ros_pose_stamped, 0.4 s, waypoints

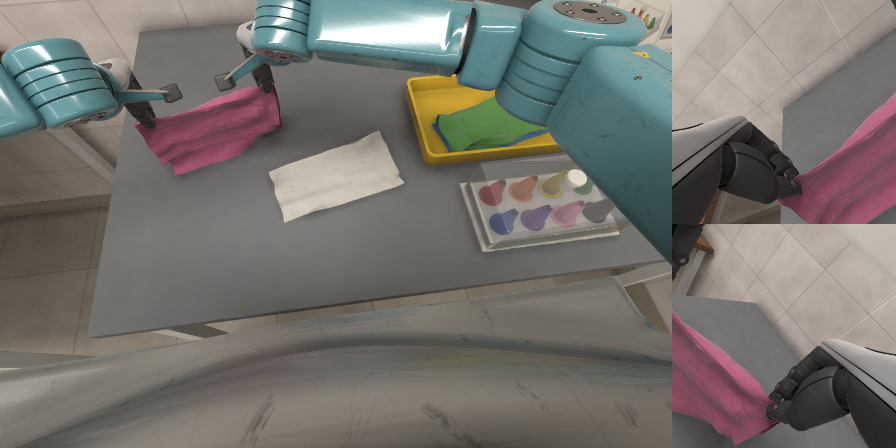R 586 47 135, 13 4 -99, 95 30 14, 0, tips 15 39 125, 21 50 125, 4 47 125. L 538 242 134, 13 4 -99, -94 -30 -14, 0, tips 15 -38 126, 20 -52 126, 4 -49 125. Base. Head -9 66. Camera 118 -9 547, 40 -6 -91, -15 -99 0
right_pose: {position: {x: 0.5856, y: 0.0466, z: 0.1355}, orientation: {x: 0.591, y: 0.804, z: 0.054, w: 0.040}}
right_gripper: {position: 0.0000}
right_thumb: {thumb_x: 0.0155, thumb_y: 0.0386, thumb_z: 0.1248}
right_index: {index_x: 0.0208, index_y: 0.0504, index_z: 0.1254}
right_middle: {middle_x: 0.0041, middle_y: 0.0470, middle_z: 0.1250}
left_pose: {position: {x: 0.5378, y: 0.2421, z: 0.1335}, orientation: {x: -0.805, y: 0.589, z: -0.041, w: 0.056}}
left_gripper: {position: 0.0000}
left_thumb: {thumb_x: 0.0146, thumb_y: -0.0379, thumb_z: 0.1257}
left_index: {index_x: 0.0202, index_y: -0.0519, index_z: 0.1255}
left_middle: {middle_x: 0.0042, middle_y: -0.0487, middle_z: 0.1254}
base: {forward: 0.0000, left: 0.0000, turn_left: 0.000}
head: {pan: -0.150, tilt: 1.149}

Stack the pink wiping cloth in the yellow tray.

right_pose: {position: {x: 0.5687, y: 0.0292, z: 0.1826}, orientation: {x: 0.587, y: 0.804, z: 0.078, w: 0.059}}
right_thumb: {thumb_x: 0.0196, thumb_y: 0.0714, thumb_z: 0.1091}
right_index: {index_x: 0.0190, index_y: 0.0292, index_z: 0.1147}
right_middle: {middle_x: 0.0051, middle_y: 0.0368, middle_z: 0.1190}
left_pose: {position: {x: 0.5223, y: 0.2270, z: 0.1821}, orientation: {x: -0.803, y: 0.588, z: -0.058, w: 0.081}}
left_thumb: {thumb_x: 0.0188, thumb_y: -0.0746, thumb_z: 0.1077}
left_index: {index_x: 0.0194, index_y: -0.0309, index_z: 0.1151}
left_middle: {middle_x: 0.0047, middle_y: -0.0372, middle_z: 0.1191}
head: {pan: -0.151, tilt: 1.149}
